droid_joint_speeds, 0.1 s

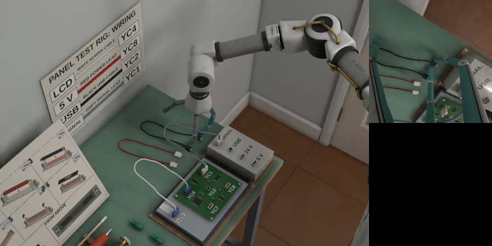R joints 91 45 -108 74 -87 71 39, 615 -272 20, 3 -1 -100, -98 18 -3, 99, tips 0 -132 181, 16 9 199, -15 9 200. Torso joints 391. Base. Camera 142 731 1437, 29 -56 -78, -89 -46 0

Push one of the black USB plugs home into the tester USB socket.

[-0.03, -0.02, 0.00, -0.04, 0.00, -0.02, -0.02, 0.43, 0.000, 0.000, 0.000, 0.000, 0.000, 0.000, 0.000, 0.000, 0.000, 0.000, 0.000, 0.000, 0.00]
